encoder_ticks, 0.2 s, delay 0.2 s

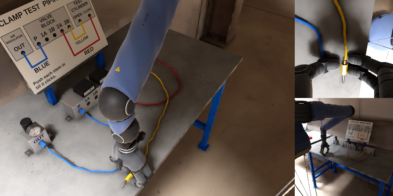R joints 87 5 -123 103 -58 -10 8, 582 100 4, -1 0 -100, -100 5 1, 16, tips 0 -20 159, 15 19 160, -15 19 160. Torso joints 883. Base. Camera 311 398 807, 38 -57 -73, -83 -55 -1
3039,2111,652,3221,1384,1936,2143,16,0,-20,159,15,19,160,-15,19,160,883,0,0,2048

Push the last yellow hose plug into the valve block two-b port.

3042,2109,650,3221,1386,1939,2144,4,0,-14,159,15,11,160,-15,11,160,883,0,0,2048
